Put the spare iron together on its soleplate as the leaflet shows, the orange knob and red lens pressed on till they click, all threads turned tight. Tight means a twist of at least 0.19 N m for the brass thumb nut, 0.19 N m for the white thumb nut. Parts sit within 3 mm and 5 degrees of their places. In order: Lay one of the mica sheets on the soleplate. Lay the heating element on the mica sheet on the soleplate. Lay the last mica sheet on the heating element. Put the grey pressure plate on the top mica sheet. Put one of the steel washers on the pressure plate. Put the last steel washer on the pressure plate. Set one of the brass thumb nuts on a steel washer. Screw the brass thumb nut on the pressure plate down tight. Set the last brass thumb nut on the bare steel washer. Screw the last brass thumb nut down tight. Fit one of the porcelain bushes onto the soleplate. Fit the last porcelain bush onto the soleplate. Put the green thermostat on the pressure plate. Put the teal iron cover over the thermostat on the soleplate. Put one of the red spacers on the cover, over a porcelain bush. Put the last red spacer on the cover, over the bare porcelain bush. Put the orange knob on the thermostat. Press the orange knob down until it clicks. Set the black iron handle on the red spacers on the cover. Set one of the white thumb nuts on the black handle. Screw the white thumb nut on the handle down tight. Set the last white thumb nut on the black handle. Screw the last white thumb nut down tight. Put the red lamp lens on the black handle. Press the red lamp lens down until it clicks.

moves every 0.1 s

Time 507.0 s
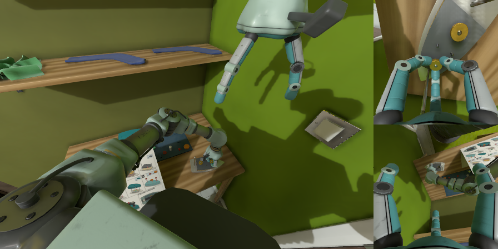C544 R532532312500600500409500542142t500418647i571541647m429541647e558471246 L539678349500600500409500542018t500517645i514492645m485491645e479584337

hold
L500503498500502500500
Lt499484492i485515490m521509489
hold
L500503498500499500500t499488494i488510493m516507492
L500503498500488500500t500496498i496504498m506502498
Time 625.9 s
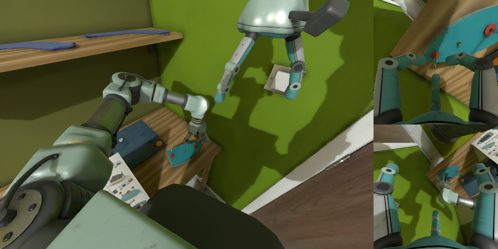C544 R532532312500600500409500542142t500418647i571541647m429541647e558471245 L512637357500600500413499451050t500533640i528483640m472484640e448554346

Lt500543508i539478508m461478508
Lt500533500i529483501m471484501
Li517490497m482490497
Lt500507498m492495498
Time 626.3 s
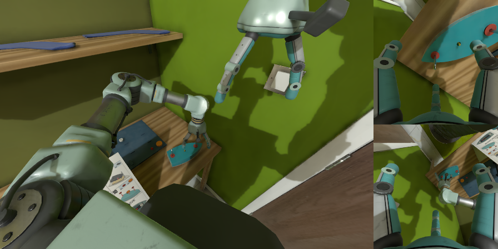C544 R532532312500600500409500542142t500418647i571541647m429541647e558471246 L512637357500600500413499451142t500580647i568461648m432461648e448554346

hold
Lt500501500m499499500
hold
L501498499t500493500i495503500m505503500
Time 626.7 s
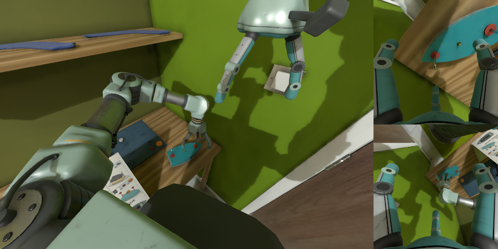C544 R532532312500600500409500542142t500418647i571541647m429541647e558471246 L512637357500600500413499451142t500582647i570459646m429459647e448554346

L501490499t500487500i489506500m511506500
L500480499i490506500
L500471498t500491500i490506500m509505500
L497468499501499500500t500494500i490506500m509506500
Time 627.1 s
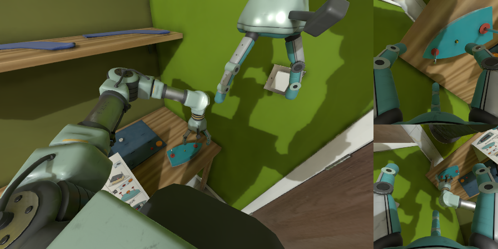C544 R532532312500600500409500542142t500418647i571541647m429541647e558471245 L512630357500600500413500451118t500567647i557467647m441466647e447550346

L489472501501496500500t500495500i490506500m510506500
L478481504500492500500t500495500i490506500m509505500
L468496506500489500500t500494500i490506500m510505500
L463507508500487500500t500493500i490506500m510506500
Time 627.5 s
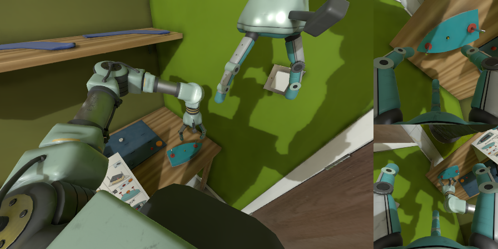C544 R532532312500600500409500542142t500418647i571541647m429541647e558471246 L505624359500600500418500443094t500560647i545474647m453473647e440545345

L461515508500487500500t500492500i490506500m510506500
L461517508500486500500t500491500i490506500m510506500
L461517507500487500500t500491500i490506500m510506500
L462516507500486500500t500492500i491505500m511506500
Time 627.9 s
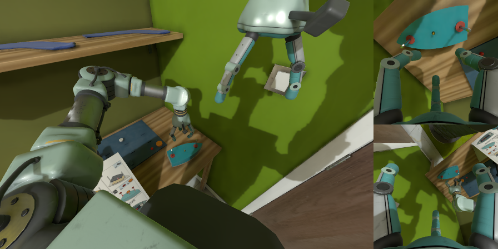C544 R532532312500600500409500542142t500418647i571541647m429541647e558471245 L491630362500600500428500430069t500549647i533481647m465480647e429548343

L461516508500487500500t500489500i495503500m505503500
L461516508500486500500t500488500i496502500m505503500
L461517508500487500500t500488500
L462516508500486500500t500495499i492505498m510505498
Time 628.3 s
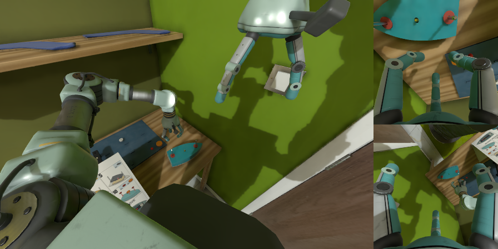C544 R533532312500600500409500542142t500418647i571541647m429541647e558471246 L478635366500600500440500420051t500535647i528484647m471484647e418551339

L461517508500487501500t500485495i479512491m521512491
L461516508500486501500t500498500i501499500m499500500
L461516507500487500500
L463517507500487500500
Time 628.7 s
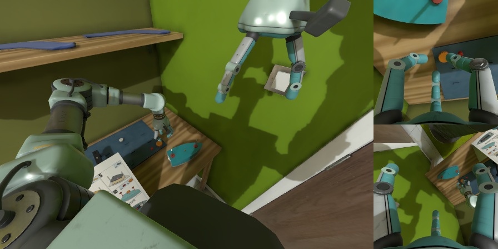C544 R533532312500600500409500542142t500418647i571541647m429541647e558471245 L464641369500600500454500411043t500531646i525485646m475486646e410554335

L468521506500489500500m495497501
L476524505501492500500
L487526502501495500500
L495523500
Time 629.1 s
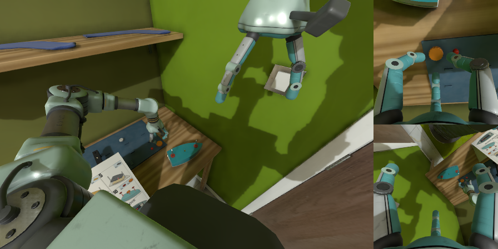C544 R533532312500600500409500542142t500418647i571541647m429541647e558471246 L456649371500600500463500407048t500532647i528484646m472484646e406558333

L500515499
L501507499
hold
hold
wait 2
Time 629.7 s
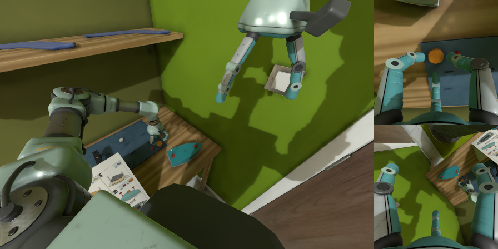C544 R533532312500600500409500542142t500418647i571541647m429541647e558471246 L456652371500600500463500407048t500532647i528484646m472484646e406560333

L500507499e505498503
L500513499e506503503
L500519499
L501520498499500501500
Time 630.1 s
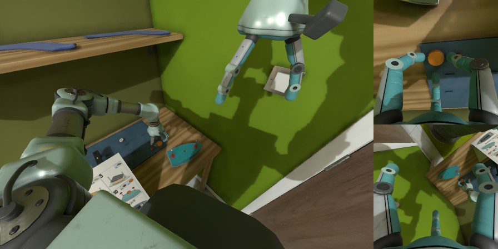C544 R533532312500600500409500542142t500418647i571541647m429541647e558471246 L456656371500600500463500407048t500532647i528484646m472484646e407562334

L500518498
L501513499
L500507499
hold
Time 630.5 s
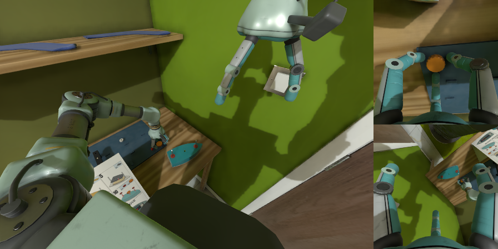C544 R533533312500600500409500542142t500418647i571541647m429541647e558471246 L456661371499600499463499407048t500532647i528484646m472484646e409565334

hold
hold
Lt500495500i496502500m504502500
hold
Lt500495500i496503500m504502500
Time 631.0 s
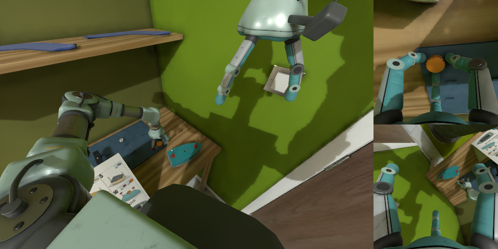C544 R533533312500600500409500542142t500418647i571541647m429541647e558471246 L456661371499600499463499407042t500529647i525485646m475485646e409565334

Lt500495500i496503500m504502500
Lt500495500i496502500m504502500
Lt500495500i496502500m504502500
Lt500496498i496503498m504503498
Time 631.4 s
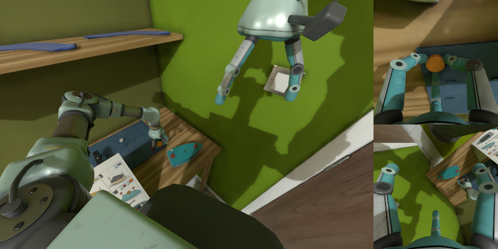C544 R533533312500600500409500542142t500418647i571541647m429541647e558471246 L456661371499600499463499407036t500525647i522486647m477487647e409565334

Lt500491496i489507495m512507495
Lt500486493i482511490m519511490
Lt500485493i482511490
Lt500486494i482511491
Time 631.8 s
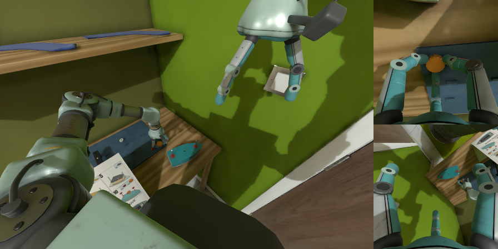C544 R533533312500600500409500542142t500418647i571541647m429541647e558471246 L456661371499600499463499407032t500523646i521487646m478488646e409565334

L501498499
L501495499
L501490499
L500485498
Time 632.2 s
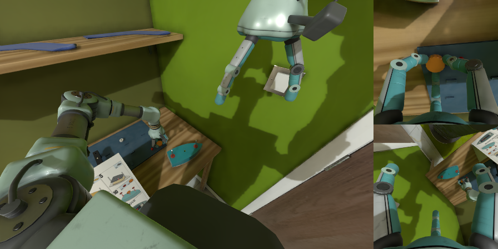C544 R533533312500600500409500542142t500418647i571541647m429541647e558471246 L456660371499600499463499407032t500523646i521487646m478488646e409564334

L500480499
L500478499
L500479499
L500483499
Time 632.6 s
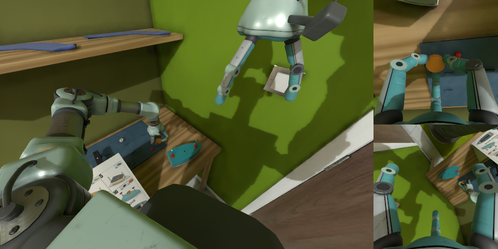C544 R533533312500600500409500542142t500418647i571541647m429541647e558471246 L456653371500600499463499407032t500523646i521487646m478488646e407561333

hold
hold
hold
hold
L509495495500503500500
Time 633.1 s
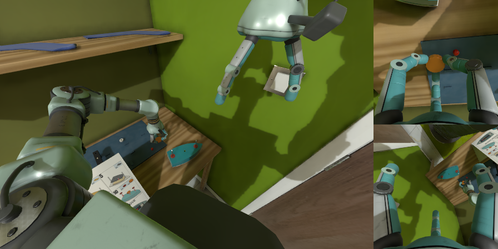C544 R533533312500600500409500542142t500418647i571541647m429541647e558471246 L456650371499600499463499407032t500523646i521487646m478488646e406560333

L519490490501506500500
L533481484501510500500
L543475480500512500500
Re499502503 L552469477500515500500e527481514
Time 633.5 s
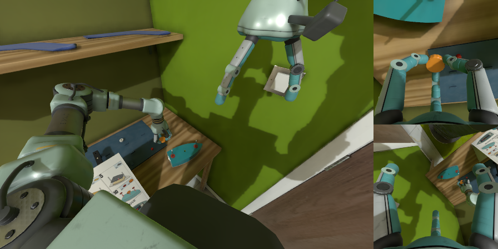C544 R533533312500600500409500542142t500418647i571541647m429541647e559471246 L465645367500600500455500411032t500523646i521487646m478488646e410557335

L557467474500516500500i483511492m519509491e534479516
L558466473500517500500e539476516
L557467473500517500500
L553474475500516500500
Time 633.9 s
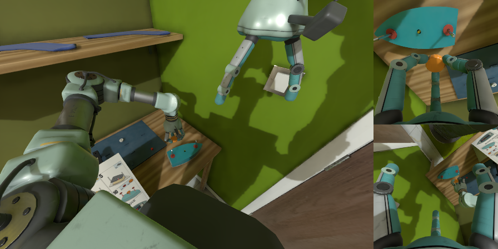C544 R533532312500600500409500542142t500418647i571541647m429541647e558471246 L484633358500600500438500422032t500523646i521488646m479487646e422549341

L546485478500514500500
L531501486500509500500
L515513492
L503515497
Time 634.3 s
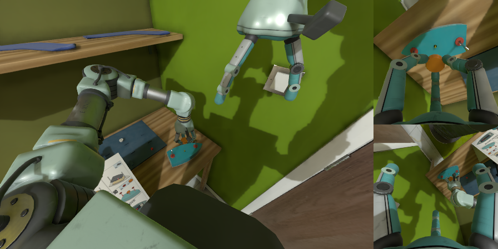C544 R532532312500600500409500542142t500418647i571541647m429541647e558471246 L497631353499600500428500430032t500523646i522488646m479487646e432548344

L500509499500500499500
hold
hold
hold
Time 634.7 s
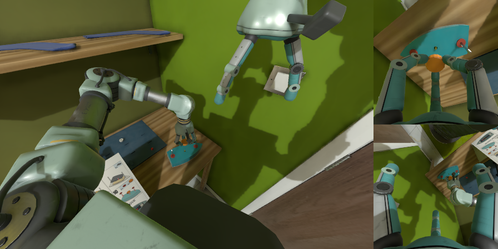C544 R532532312500600500409500542142t500418647i571541647m429541647e558471246 L497633353500600500428500430032t500523646i522488646m479487646e432549344

hold
hold
L499509498
L499518497i482510491m518511491
